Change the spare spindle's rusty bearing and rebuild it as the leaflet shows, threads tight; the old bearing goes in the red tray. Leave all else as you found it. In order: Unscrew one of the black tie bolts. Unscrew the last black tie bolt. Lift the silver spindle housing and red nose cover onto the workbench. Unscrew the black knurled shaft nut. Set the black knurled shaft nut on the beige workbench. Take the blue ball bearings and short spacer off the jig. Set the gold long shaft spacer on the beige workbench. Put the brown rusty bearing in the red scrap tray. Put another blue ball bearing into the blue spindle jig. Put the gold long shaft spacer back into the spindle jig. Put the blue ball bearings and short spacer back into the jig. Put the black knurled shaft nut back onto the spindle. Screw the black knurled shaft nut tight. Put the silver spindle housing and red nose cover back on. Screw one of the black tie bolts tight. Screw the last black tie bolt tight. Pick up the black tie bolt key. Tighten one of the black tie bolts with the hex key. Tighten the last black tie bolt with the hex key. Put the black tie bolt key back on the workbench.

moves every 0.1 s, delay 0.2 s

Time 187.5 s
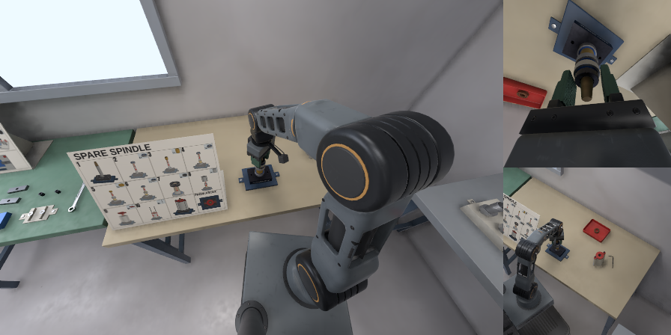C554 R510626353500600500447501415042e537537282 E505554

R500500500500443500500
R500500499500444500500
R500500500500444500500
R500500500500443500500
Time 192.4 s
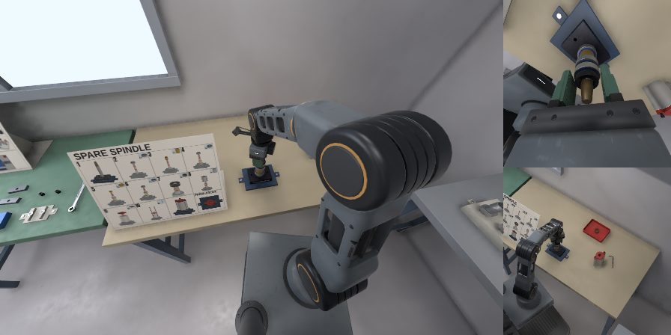C554 R510626353500600500525500597042e537537283 E505554

R501500500500443500500
R501500500500444500500
R500500500500445500500
R500500500500443500500
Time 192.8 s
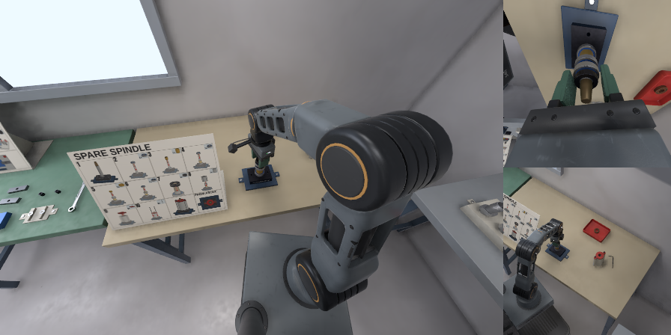C554 R510626353500600500444499583042e537537283 E505554

R500500500500443499500
R500499500500444499500
R500499500500445500500
R500500500500444500500
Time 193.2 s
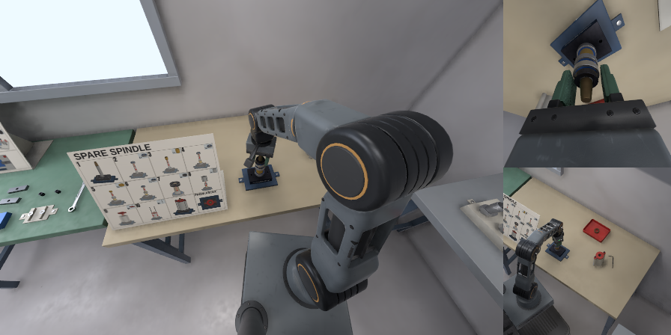C554 R510626353500600501401500514042e537537283 E505554

R500500500500443500500
R500500500500444500500
R500500500500444500500
R500500500500445500500
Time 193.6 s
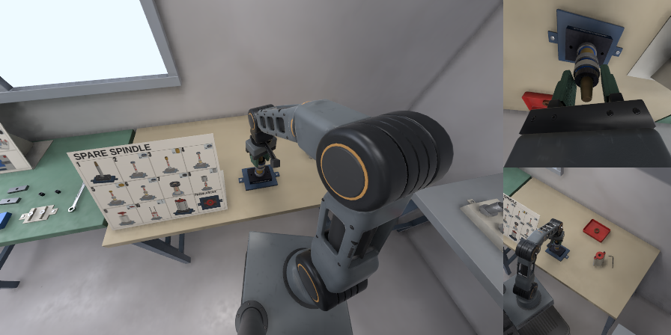C554 R510626353500600501423500436042e537537283 E505554

R500500500500444499500
R500500500500443499500
R500500500500444500500
R500500500500444500500
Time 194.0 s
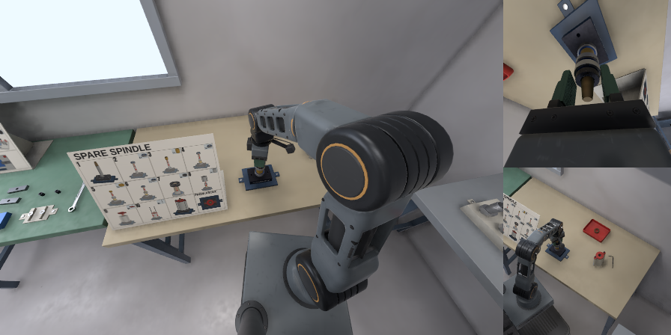C554 R510626353500600501495501400042e537537283 E505554

R501500500500443500500
R500500500500443500500
R500499500500444500483
R500499500500443500500
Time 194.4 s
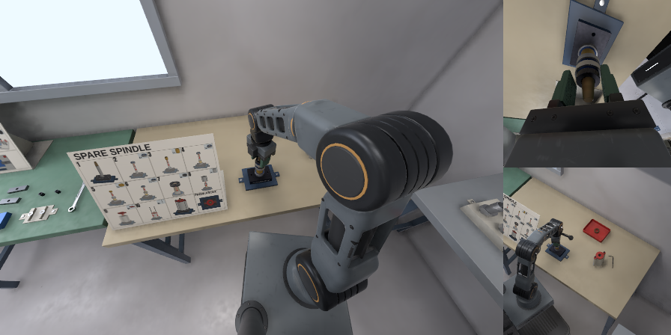C554 R510626353500600500571500429042e537537283 E505554

R500500500500447500500
R500500500500467500500
R500500500500488500500
R499500500500498500500
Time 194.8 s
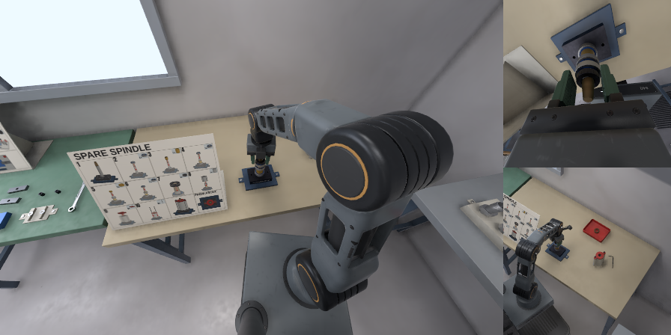C554 R510626353500600500600500503042e537537283 E505554

hold
hold
hold
R499500500500523500500
R499500500500547500500
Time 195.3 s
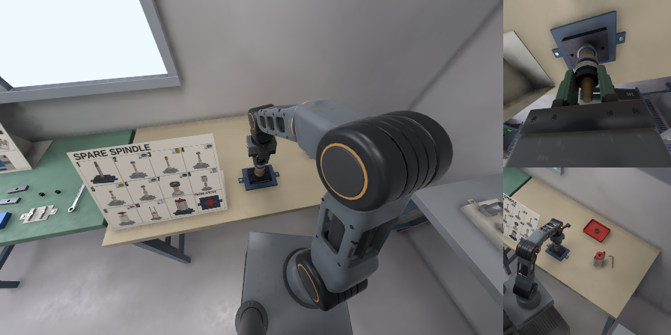C554 R510626353500600500599500514033e537537283 E505554

R499500500500556500500
R499500500500557500500
R499500500500558500500
R499500500500558500500
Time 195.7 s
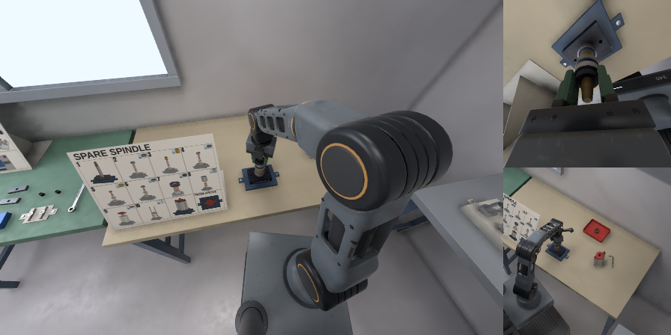C554 R510626353500600500593500463033e536537283 E505554

R498500500500557500500
R498500500500558500500
R498500500500558500500
R498500501500558500500
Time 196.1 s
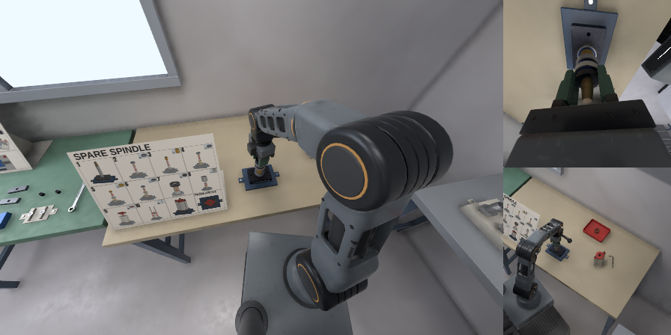C554 R510626353500600500534500406033e536537283 E505554

R498500501501557500500
R498500501501557500500
R498500501500557500500
R498500501501558500500
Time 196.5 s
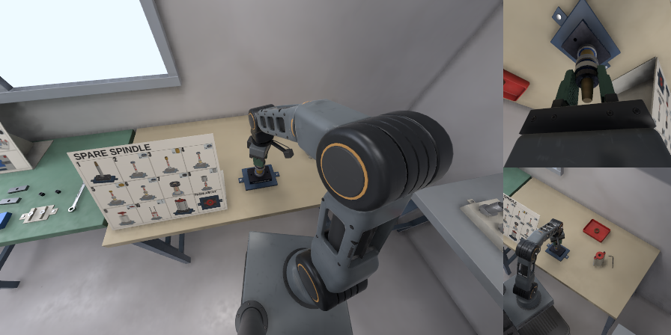C554 R510626353500600500453500412033e537537283 E505554

R498500502501557500500
R498500502501557500500
R499500502501558500500
R499500502501557500500
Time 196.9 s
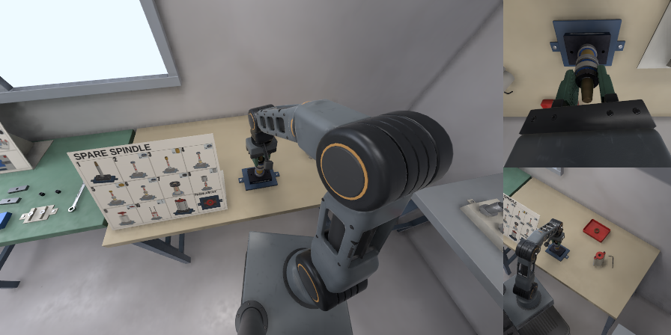C554 R510626352500600500403500475033e536537283 E505554

R499500502501557500500
R499500502501558500500
R499500502501558500500
R500500501501558500500
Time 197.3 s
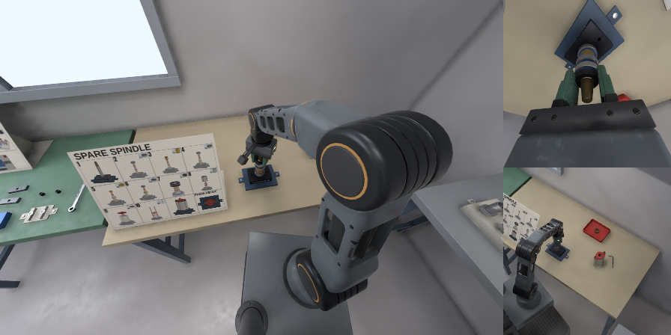C554 R510626352500600500417500555033e537537283 E505554

R500500501501557500500
R500500501500557500500
R500500501500556500500
R500500501500557500510
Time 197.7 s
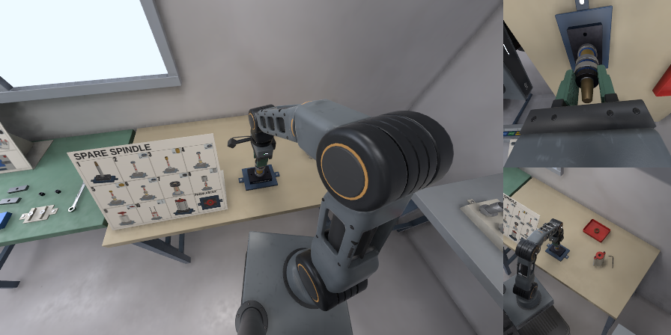C554 R510626353500600500475500597033e537537283 E505554

R500500501500557500509
R500500500500548499500
R500500500500510500500
R500500500500468500500
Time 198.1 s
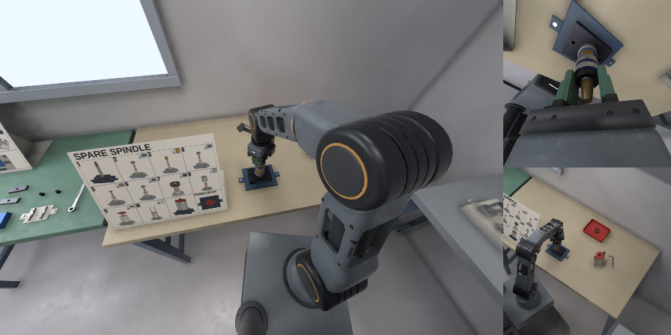C554 R510626353500600500556500583033e537537283 E505554

R500500500500447500500
R500500500500444500500
R500500500500444500500
R500500500500443500500
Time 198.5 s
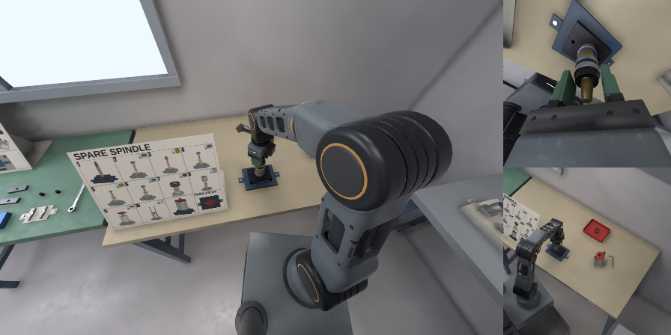C554 R510626353500600500544500590042e537537283 E505554

R500500500500444500500
R500500500500444500500
R500500500500444500500
R500500500500443500500
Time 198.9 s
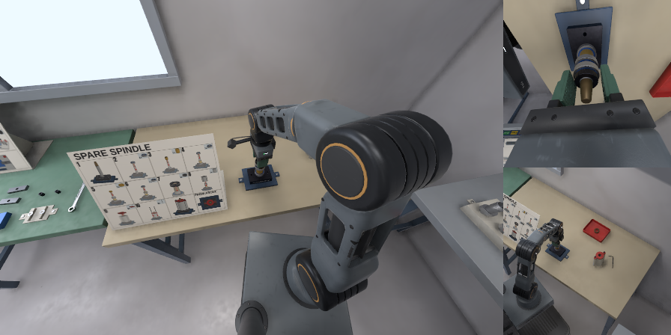C554 R510626353500600500462500593042e537537283 E505554

R500500500500443500500
R500500500500444500500
R500500500500444500500
R500500500500444499500
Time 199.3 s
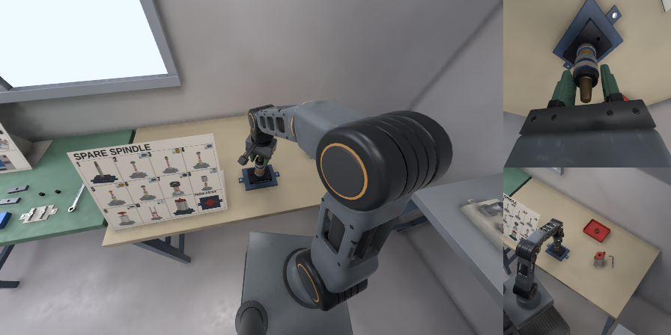C554 R510626353500600500410500544042e537537283 E505554

R501500500500444499500
R500499500500444500500
R500499500500444500500
R500500500500444500500
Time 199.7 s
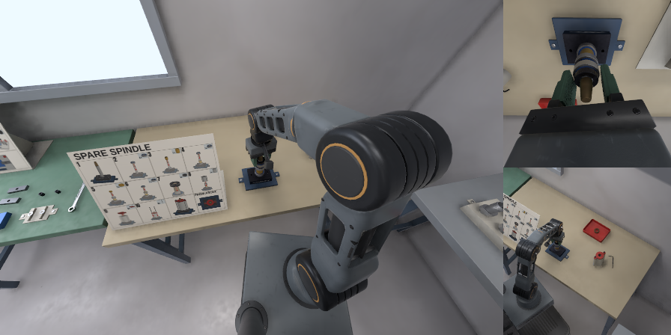C554 R510626353500600501411500454042e537537283 E505554

R500500500500443500500
R500500500500444500500
R500500500500445500500
R500500500500443499500
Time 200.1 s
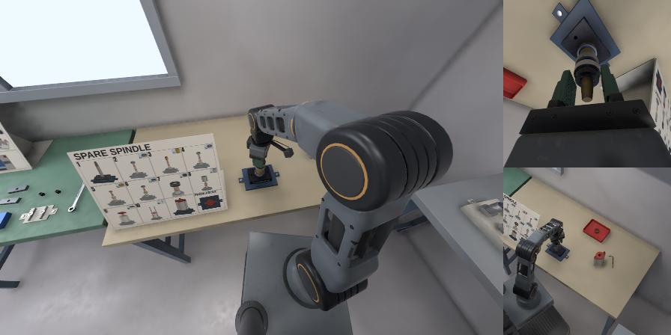C554 R510626353500600500476500403042e537537283 E505554

R500500500500443499500
R500500500500444500500
R500500500500445500500
R501500500500443500483
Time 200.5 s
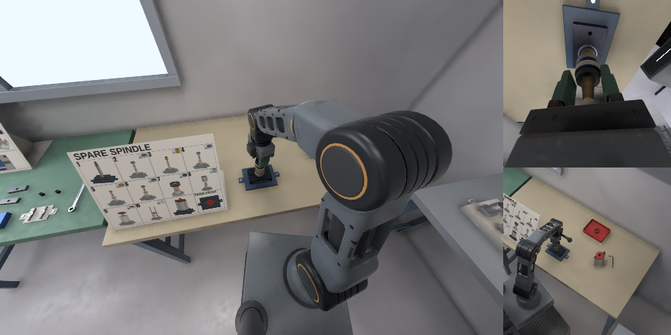C554 R510626353500600500556500417042e537537283 E505554

R500500500500443500500
R500500500500448500500
R500500500500467500500
hold
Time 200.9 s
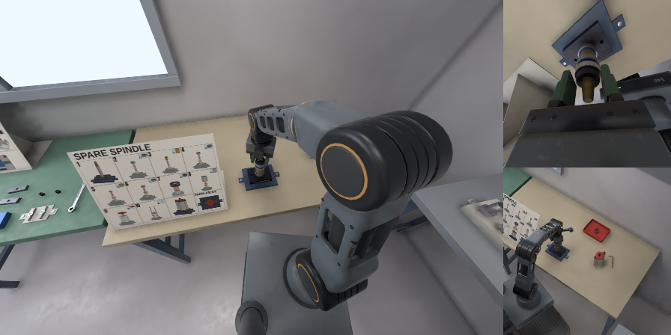C554 R510626353500600500599500485042e537537283 E505554

hold
R499500500500500500500
hold
hold
R499500500500524500500
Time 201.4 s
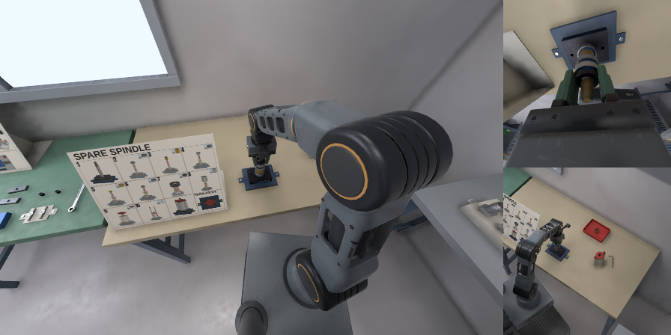C554 R510626353500600500599500515034e537537283 E505554

R499500500500547500500
R499500500500556500500
R499500500500556500500
R499500500500557500500
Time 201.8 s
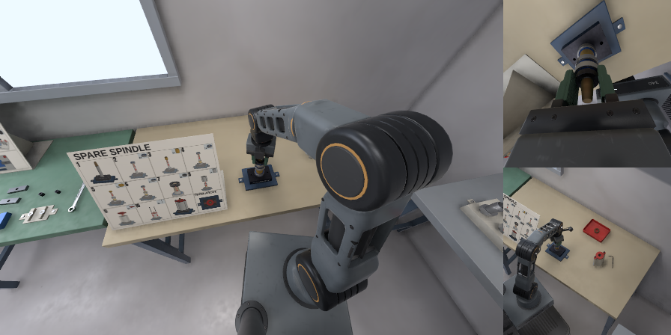C554 R510626353500600500596500472034e536537283 E505554

R499500500500557500500
R499500500500558500500
R499500501500557500500
R498500501501558500500
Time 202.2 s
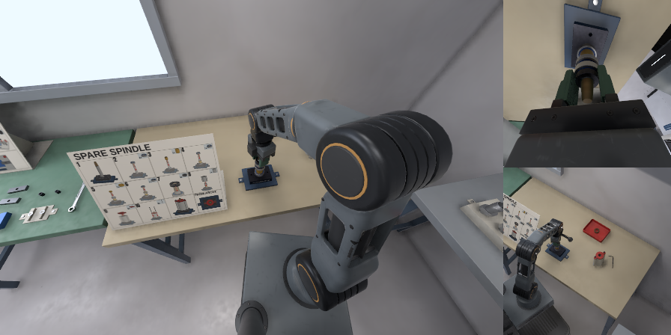C554 R510626353500600500544500410034e536537283 E505554

R498500501501557500500
R498500501501557500500
R498500501501557501500
R498500501501557501500
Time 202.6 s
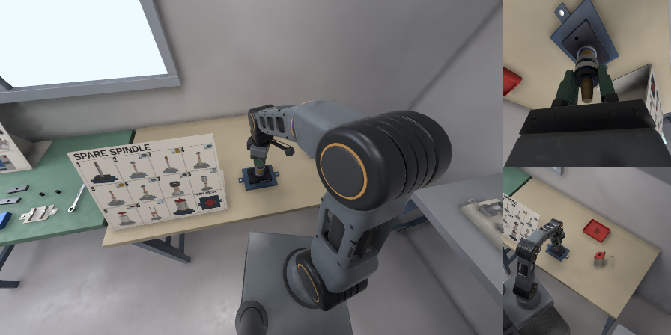C554 R510626353500600500463500407034e536537283 E505554

R499500501501558500500
R499500501500558500500
R499500501500557500500
R499500501501557500500
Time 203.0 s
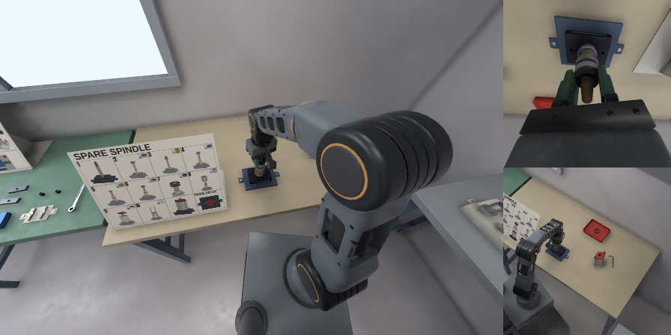C554 R510626353500600500406500465034e537537283 E505554

R499500501501558500500
R499500501500558500500
R499500501500557500500
R499500501500557500500
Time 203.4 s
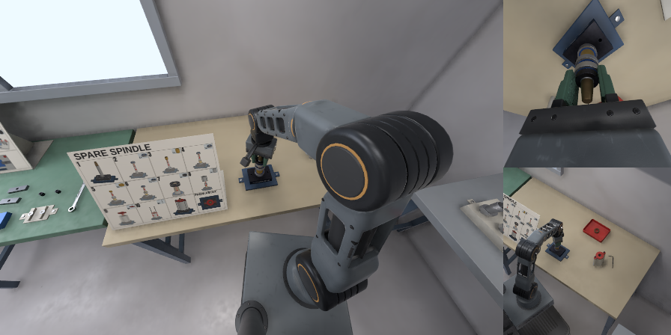C554 R510626353500600500411500546034e537537283 E505554

R499500501500557500500
R499500501500558500500
R499500501500558500500
R499500501500557500500
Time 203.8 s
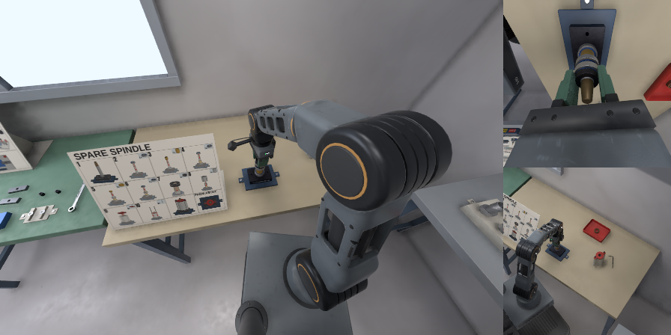C554 R510626353500600500475500597034e537537283 E505554

R500500501500557500510
R500500501500557500508
R499500501500549500500
R499500500500511500500
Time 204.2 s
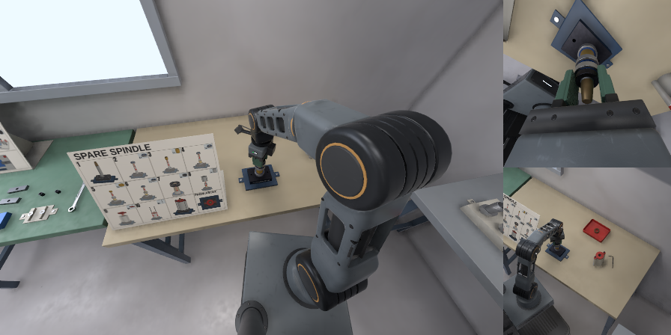C554 R510626353500600500555500584034e537537283 E505554

R500500500500469500500
R501500500500448500500
R500500500500444500500
R500500500500444500500
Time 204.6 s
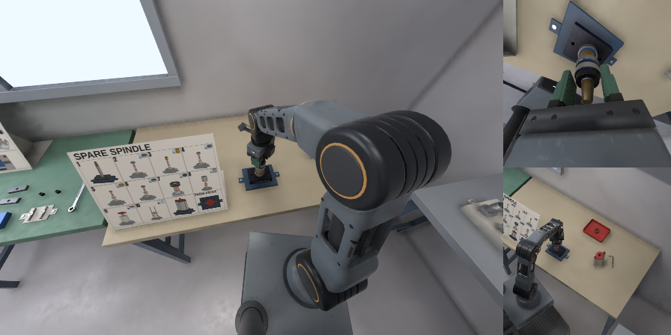C554 R510626353500600500552500585042e537537283 E505554

R500500500500443500500
R500500500500444500500
R500500500500444500500
R500500500500444500500
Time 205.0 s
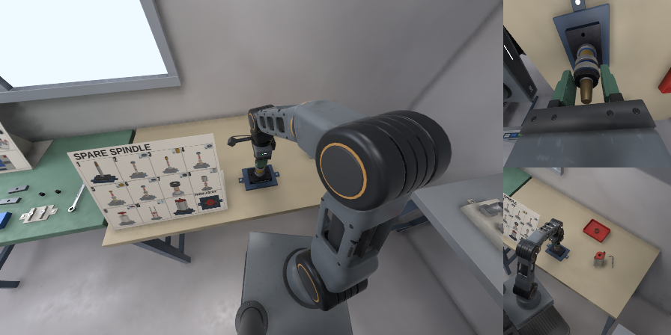C554 R510626353500600500472500596042e537537283 E505554

R501500500500444500500
R500500500500444500500
R500500500500444500500
R500500500500444500500
